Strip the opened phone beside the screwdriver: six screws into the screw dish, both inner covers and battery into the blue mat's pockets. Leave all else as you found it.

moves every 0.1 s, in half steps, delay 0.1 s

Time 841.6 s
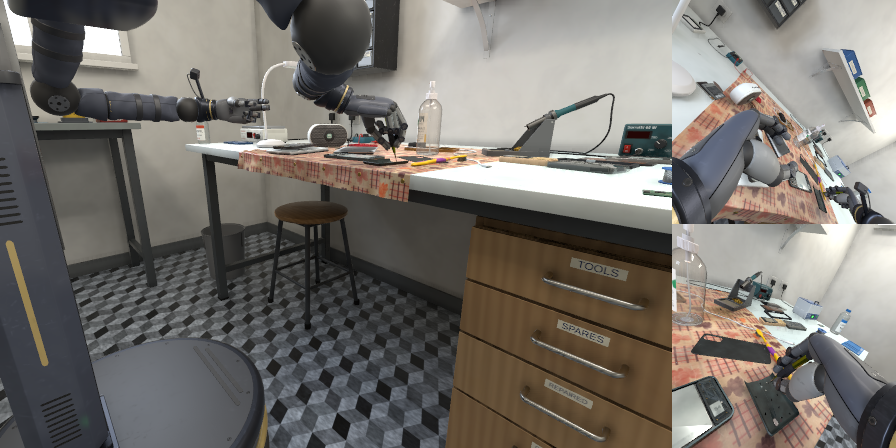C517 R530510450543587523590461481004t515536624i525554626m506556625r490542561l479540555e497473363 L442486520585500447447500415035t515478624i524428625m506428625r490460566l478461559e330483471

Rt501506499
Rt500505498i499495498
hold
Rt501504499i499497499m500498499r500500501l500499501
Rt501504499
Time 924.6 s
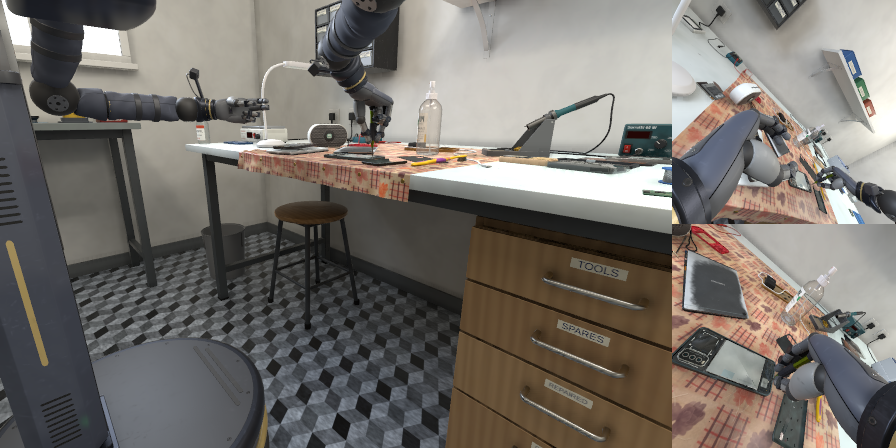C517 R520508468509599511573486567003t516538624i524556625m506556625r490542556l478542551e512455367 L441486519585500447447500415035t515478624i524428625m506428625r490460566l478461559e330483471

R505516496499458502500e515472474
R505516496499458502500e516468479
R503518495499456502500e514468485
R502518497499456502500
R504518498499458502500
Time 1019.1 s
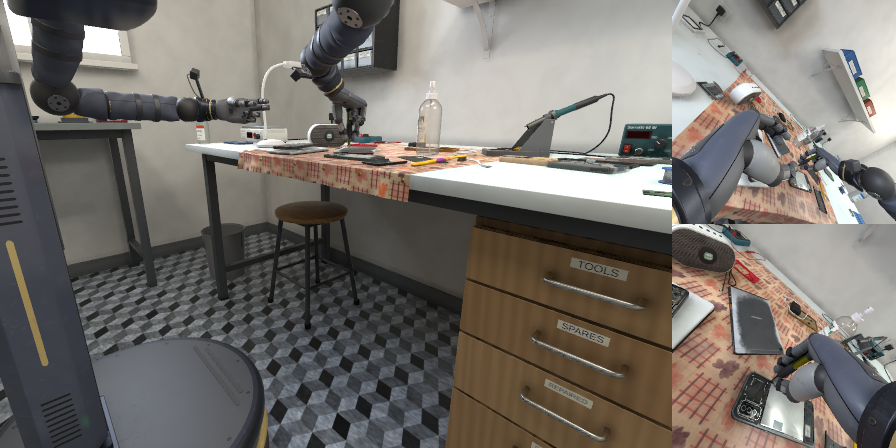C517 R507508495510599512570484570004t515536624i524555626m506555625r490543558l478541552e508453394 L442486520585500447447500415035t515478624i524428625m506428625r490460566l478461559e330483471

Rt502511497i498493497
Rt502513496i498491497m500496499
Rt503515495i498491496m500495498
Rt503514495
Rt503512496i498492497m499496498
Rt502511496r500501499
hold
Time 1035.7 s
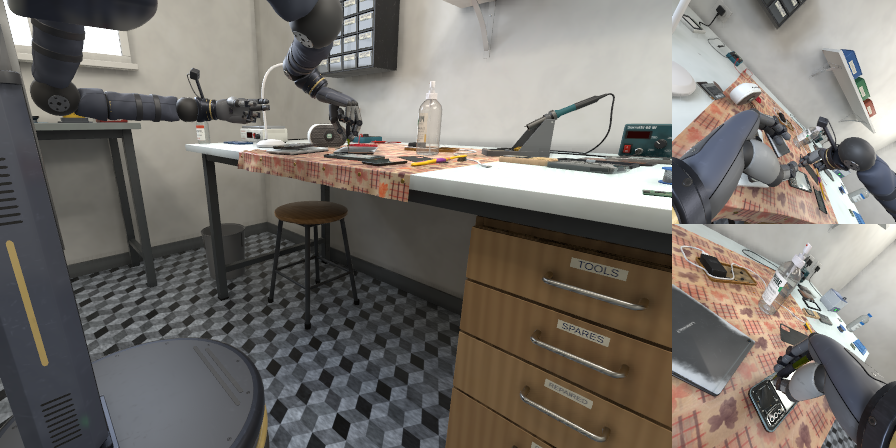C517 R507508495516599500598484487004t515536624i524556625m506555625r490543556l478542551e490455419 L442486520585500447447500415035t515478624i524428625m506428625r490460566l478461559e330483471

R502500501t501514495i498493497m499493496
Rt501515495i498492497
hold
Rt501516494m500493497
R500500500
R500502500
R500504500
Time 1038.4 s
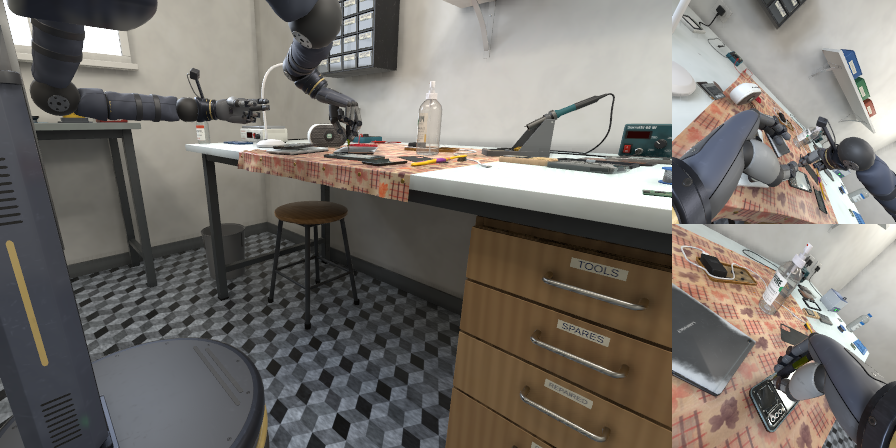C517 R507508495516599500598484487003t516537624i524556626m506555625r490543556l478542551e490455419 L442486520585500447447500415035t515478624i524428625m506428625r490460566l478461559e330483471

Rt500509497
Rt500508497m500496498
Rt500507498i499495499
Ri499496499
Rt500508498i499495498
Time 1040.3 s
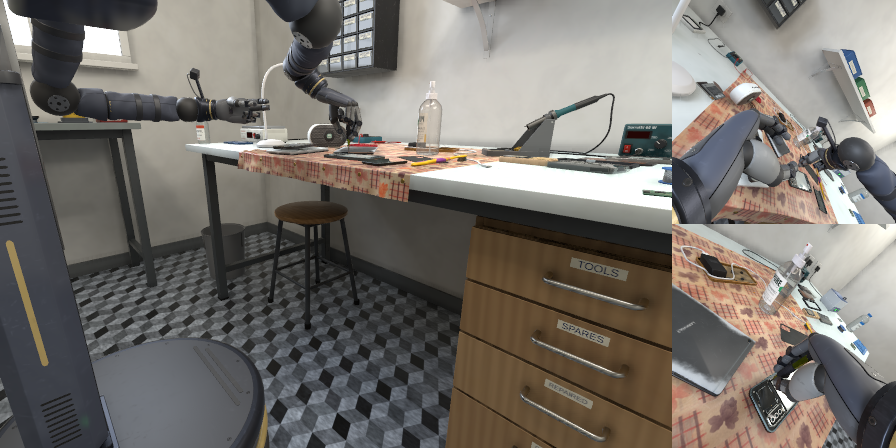C517 R507508495516599500598484487004t515536624i524555625m506555625r490543556l478542551e490455419 L442486520585500447447500415035t515478624i524428625m506428625r490460566l478461559e330483471

hold
Rt500509497i498495498l501500500
Rt500508497
Rt500507498i499495499m500497499
hold
Rt500510497i499494498m500495498
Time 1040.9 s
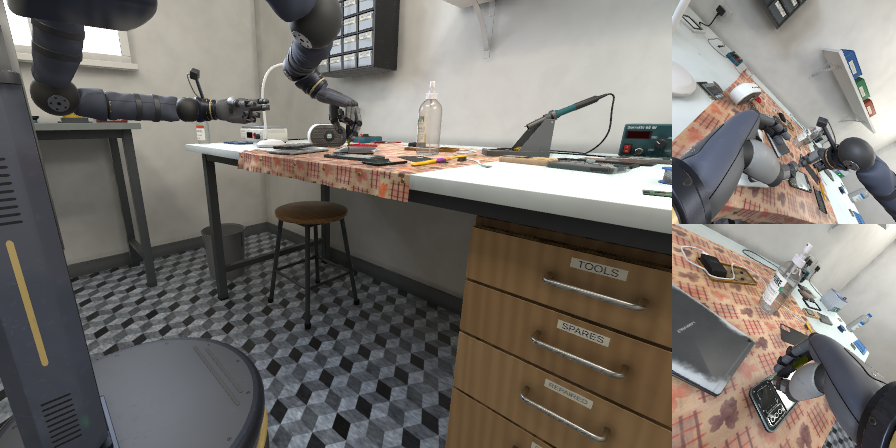C517 R507508495516599500598484487004t515536624i524556626m506555625r490543556l478542551e490455419 L442486520585500447447500415035t515478624i524428625m506428625r490460566l478461559e330483471

Rt500509497m500496498
Rt500507498i499496498m500497498
Rt500505499m500497499r500499501l500500501
Rr500499502l500499502
Rt500507498
R500500500
R500496500t500505498i499497499
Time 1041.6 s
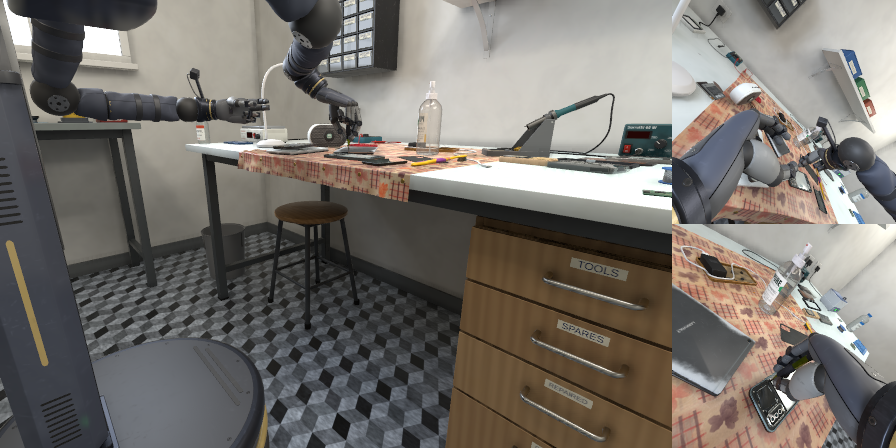C517 R507508495516599500598484487004t515536624i525556626m506555626r490542558l478541553e490455419 L442486520585500447447500415035t515478624i524428625m506428625r490460566l478461559e330483471

Rt500504499m500498499r500500501l501500501
Rt500503499r500499502
Rt500505499l501500502
Rl500500501
R500502500t500506498
R500506500
Rt500504499
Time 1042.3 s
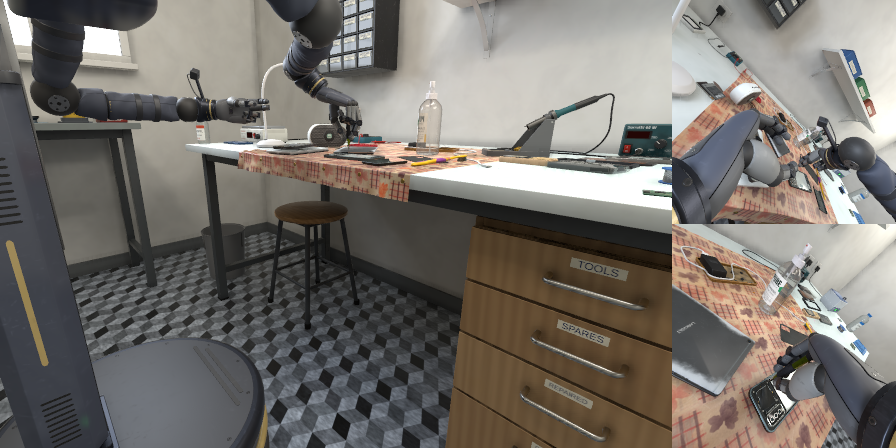C517 R507508495516599500598484487004t515536624i525556626m506555626r490541560l478540555e490455419 L442486520585500447447500415035t515478624i524428625m506428625r490460566l478461559e330483471

Rt500505499m500497499
Rt500507498i498495499m500496498r500500499
Rl501500499
Rt500506498i499496498r500501498
Rt500504499i499497499m500498499r500500499
Rt500503499r500500501l500500501
Rt500504499
hold
Rr500500501
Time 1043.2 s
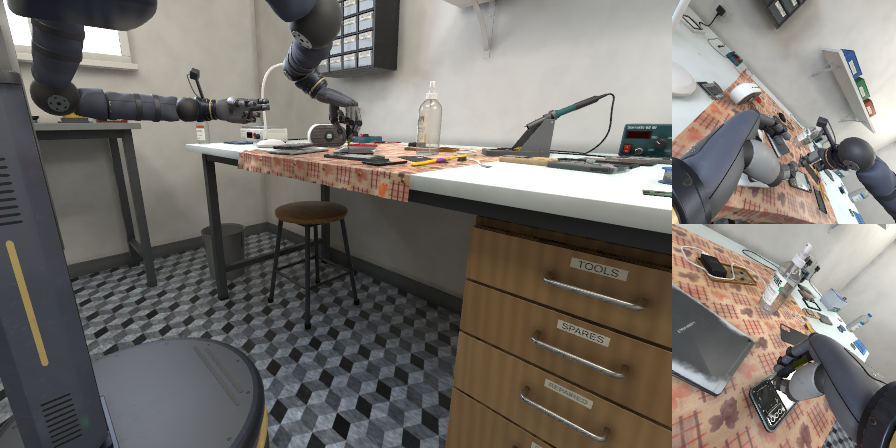C517 R507508495516599500598484487005t515536624i524556626m507555625r490541560l478540555e490455419 L442486520585500447447500415035t515478624i524428625m506428625r490460566l478461559e330483471

Rt500504499
hold
Rt500503499i499497499r500500501l501499501
hold
R501500498
R501496498t500504499r500500501l500500501
Rt500505499
Rt500506499i499496499r500500499l500501499
hold
Rt500505499i499497499
R500502500t500504499
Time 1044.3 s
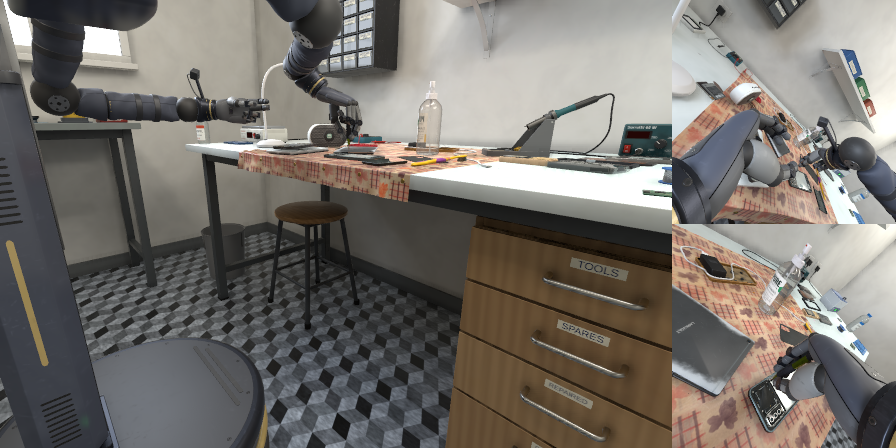C517 R507508495516599500598484487005t515536625i524556626m507555625r490541561l479540555e490455419 L442486520585500447447500415035t515478624i524428625m506428625r490460566l478461559e330483471

R500506500t500503499r500500501l500499501
Rm500498499
Rt500502499i500498499
Rm500499499r500499501l501500501
Rr500499502
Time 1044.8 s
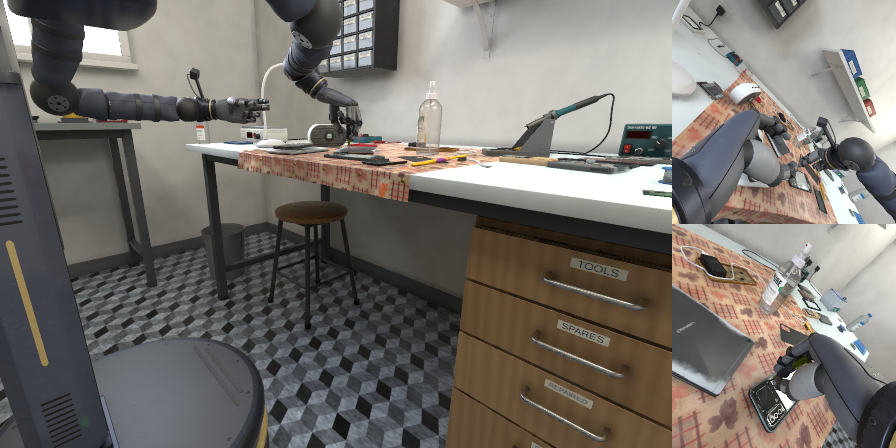C517 R507508495516599500598484487005t515536625i524556626m507555625r490541562l478539556e490455419 L442486520585500447447500415035t515478624i524428625m506428625r490460566l478461559e330483471

Rt500504499i499497499m500498499
Rt501507498i498495499m499496499r500501500
Rt501510497i498494498m499495498r500500497l500500498
hold
Rt501508497r500500497l500500498
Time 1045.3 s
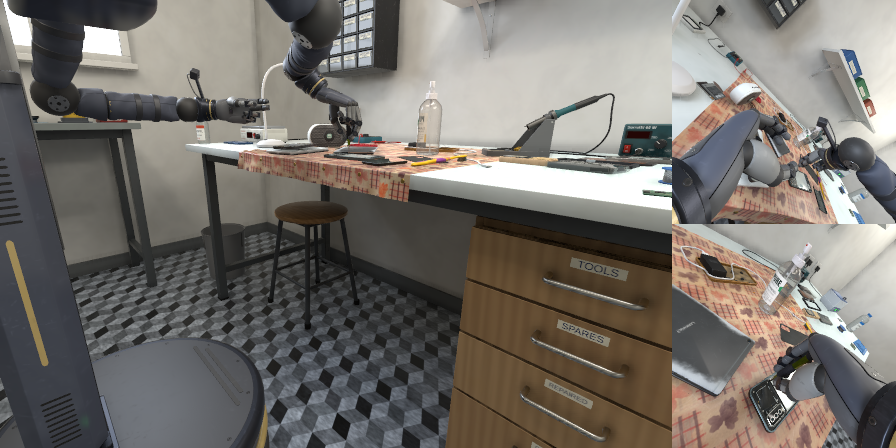C517 R507508495516599500598484487004t515537624i524556626m506555625r490541562l479540556e490455419 L442486520585500447447500415035t515478624i524428625m506428625r490460566l478461559e330483471

Rt500507498i499495499m500497499r500500497l500501498
Rr499501498
Rt500508498i499494498r499501498l500501498
Rt500507498i499495498
Rt500506498i499496498r500501499
Rt500504499i499497499m500498499r500501501l501500501
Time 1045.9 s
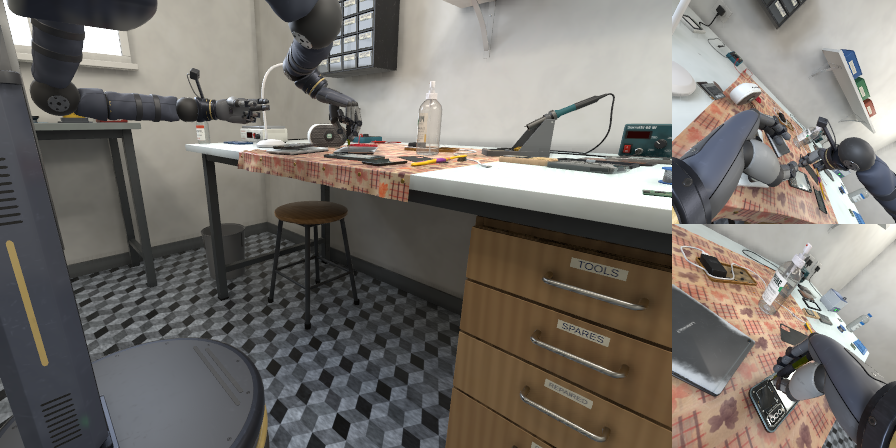C517 R507508495516599500598484487004t515536624i525556626m506555625r490542558l478541553e490455419 L442486520585500447447500415035t515478624i524428625m506428625r490460566l478461559e330483471

R501504498t500503499r500500502l501499502
R501510498r500499503l501499503
R501516498
R499516497r500500502
Rt500505499
R501516498t500506499i498496499m500497499r500500499l500500499
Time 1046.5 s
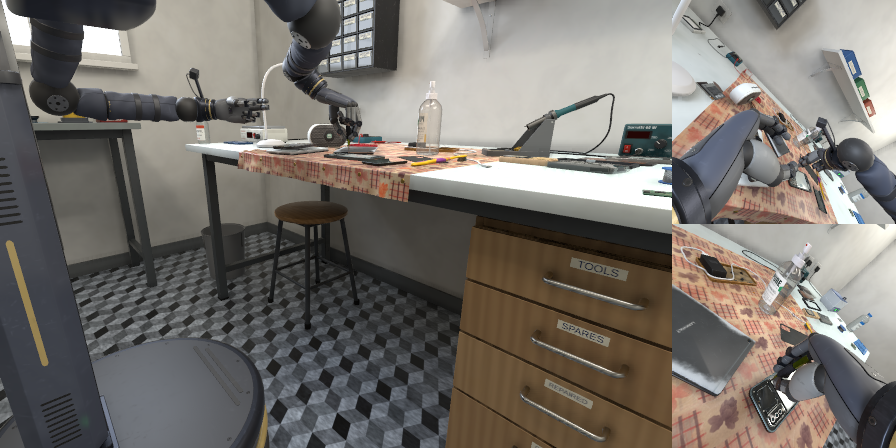C517 R507508495517599501598484487004t515536624i525556626m506555625r490541562l479540556e489456419 L441486519585500447447500415035t515478624i524428625m506428625r490460566l478461559e330483471

Rt500506498i498496498r500500498
Rl500501498
Rt500504499m500498499l500501499
Rt500505499m500497499
Rt501509497i499494498m500495498r500501499
Rt501511497i499493498r500501498l500500499
Rt501510497l500501498
Rt501509497i498494498r500501498
Rt501507497i498495498m500496498l500501498
Rt500506499i499496499m500497499l501500500
Rt500505499r500500501
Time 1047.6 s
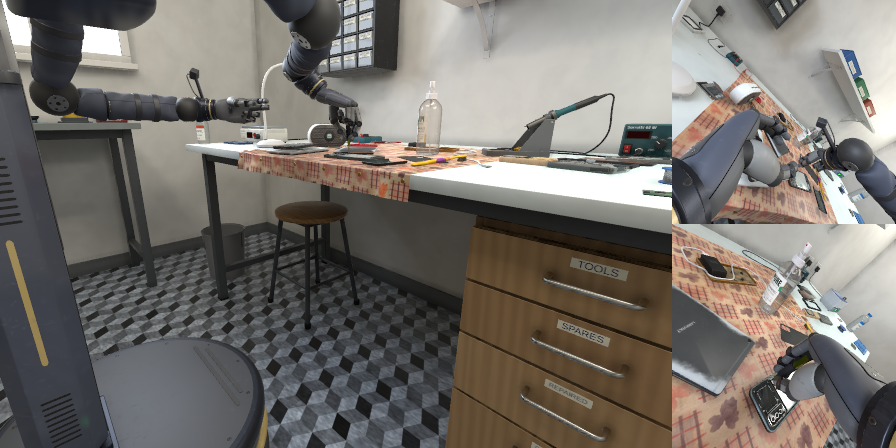C517 R507508495517599501598484487003t515537624i524556626m506555625r490543557l478542552e489456419 L442486519585500447447500415035t515478624i524428625m506428625r490460566l478461559e330483471

Rt501509497i499494498m500496498
Rt501507498i498495498
Rt500505499i499496499m500498499
R502516497499496502500t500504499i499497499r500499501l500499501
R502516497499490502500r500499502l500499502
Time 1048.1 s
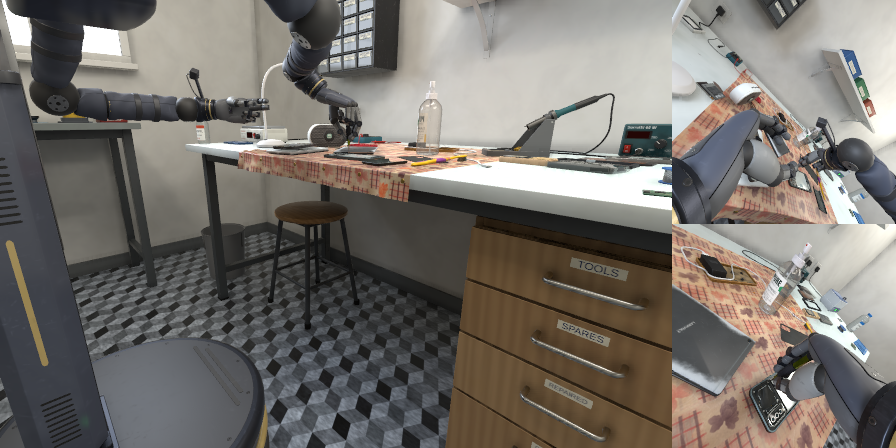C517 R507508495516599501598484487004t515536624i524556626m506555625r490542558l479541552e489456419 L442486519585500447447500415035t515478624i524428625m506428625r490460566l478461559e330483471

R502516497499486502500t500503499l500499502
R502516497499482502500i499497499m500499500r500499502l500499502e517500480
R500516496499476502500t500503499r500499502l500499502e522498476
R502516497498472503500
R502516497498468503500
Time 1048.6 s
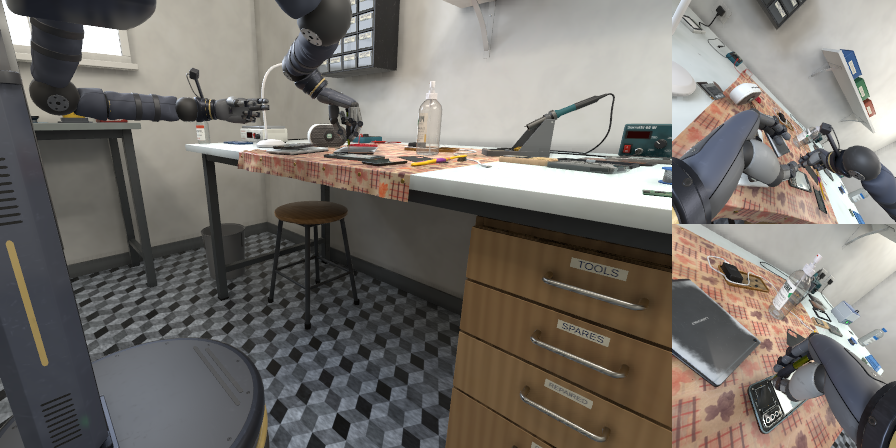C517 R507508495516599504599484504004t516536624i524556626m506554625r490541561l478540555e494455415 L441486519585500447447500415035t515478624i524428625m506428625r490460566l478461559e330483471

R500516496499464502500t499504499
R500516496499462502500i499496499
R500516496499460502500t499505499m501499500
R500516496499460502500
R500518496497460501500t498504499e529488462
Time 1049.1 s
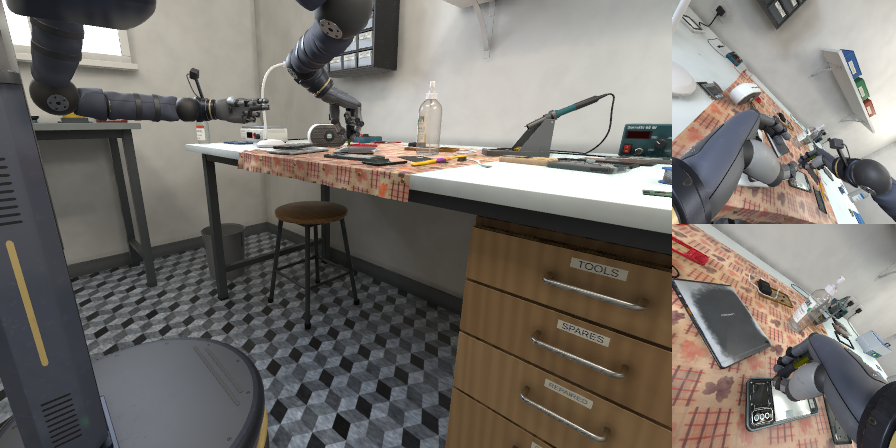C517 R507508494514599509591484537004t516536625i524556626m506554625r490541562l478539556e502454405 L442486519585500447447500415035t515478624i524428625m506428625r490460566l478461559e330483471

R500518496497458501500t498503499
R502516497499458502500i499497499
R502516497499460502500t498502499m500499500r500500501l501500501
R500518496499460502500
R500518496499458502500r500500502
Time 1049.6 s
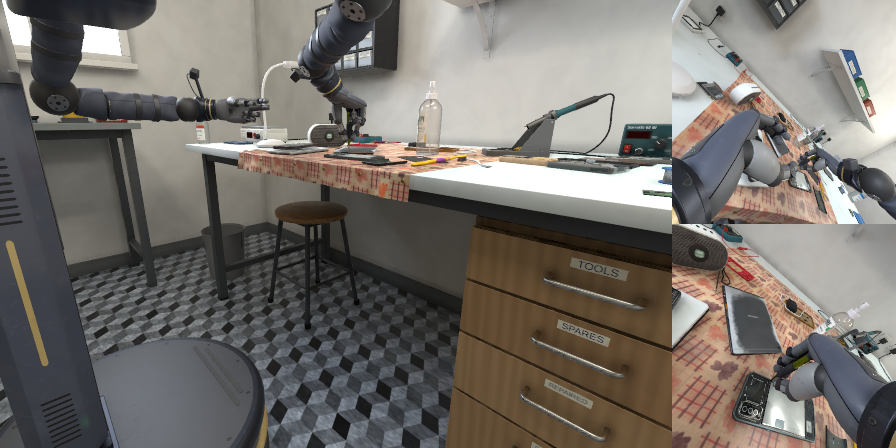C517 R507508494510599513571483569005t515535625i524556626m506554625r490541562l479539556e509450396 L442486519585500447447500415035t515478624i524428625m506428625r490460566l478461559e330483471

R500516496498458503500m500501500l500500501e521478475
R500516496496460502500t500502500e520474480
R502518497497460501500t501502500e515478484
R500516496499458502500t501503500e515476488
R500518496498458503500t501503499m500499499
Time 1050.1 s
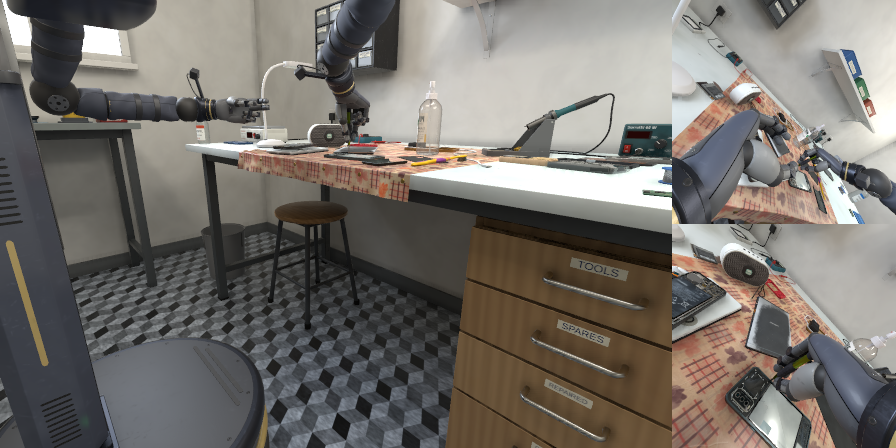C517 R507508494505599516539484590005t515535625i524557626m506555625r490541564l479539558e515444389 L442486520585500447447500415035t515478624i524428625m506428625r490460566l478461559e330483471

R500518496498460503500
R500518496497460501500m500499500
R499518497497462501500t501502500
R498518496496466502500t501504499i499495498m500498499
R500518496496472502500m500498499r500500499l500500499
